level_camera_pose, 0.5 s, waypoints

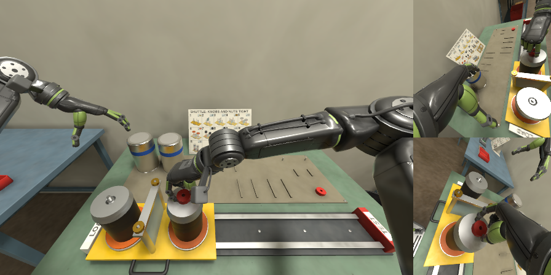R -68 371 239, -2 100 0, -94 -2 33, 11, tips -3 29 124, 33 65 125, 7 45 70, -10 42 62, -21 41 55. L -330 252 369, 15 97 -19, -77 -1 -64, 96, tips 15 24 116, 21 -118 116, 4 -119 118, -13 -119 114, -28 -116 94. Base. Head 0 34. Camera 622, 0 57 82, 100 0 0
R483593310498600500406498533011t500500500i500500500m500500500r500500500l500500500 L417563342515597481423499436096t500500500i500500500m500500500r500500500l500500500 B500500500 E500500

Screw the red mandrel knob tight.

R483593310498600500406498533005t519509497i487490496m500500499r500500499 Lt500499500m500499499 E501500
